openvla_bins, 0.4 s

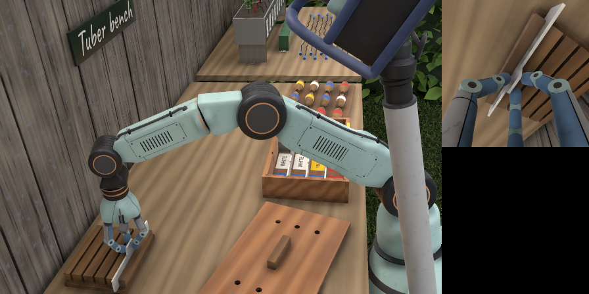R -226 235 1187, 9 86 50, -97 -4 25, 17, tips 0 -16 147, 15 9 147, -15 8 147. Base. Camera 846, -9 -86 -50

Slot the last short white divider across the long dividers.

128 128 128 128 128 128 7 128 133 128 125 126 128 131 127 128 128 128 128
